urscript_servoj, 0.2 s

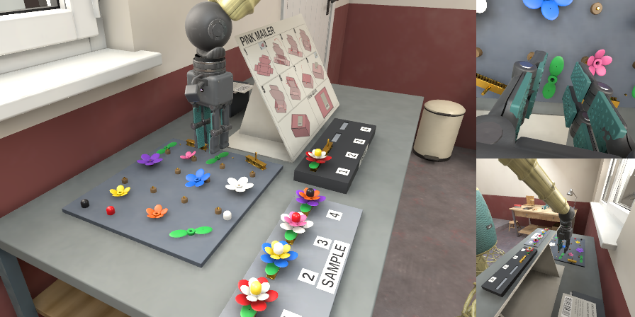R joints 136 19 25 101 -42 -49 -23, 759 -165 64, 0 1 -100, 86 -50 0, 31. Torso joints 525. Base. Camera 594 529 404, 13 -87 -48, -99 -16 1
servoj([2.3734, 0.3352, 0.4406, 1.7666, -0.7303, -0.8573, -0.3982])
rq_move(185)
set_torso([0.525])
set_base([0.000, 0.000, 0.0000])

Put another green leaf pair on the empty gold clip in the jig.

servoj([2.3610, 0.3297, 0.4374, 1.7650, -0.7332, -0.8442, -0.3954])
rq_move(199)
set_base([0.000, 0.000, 0.0001])
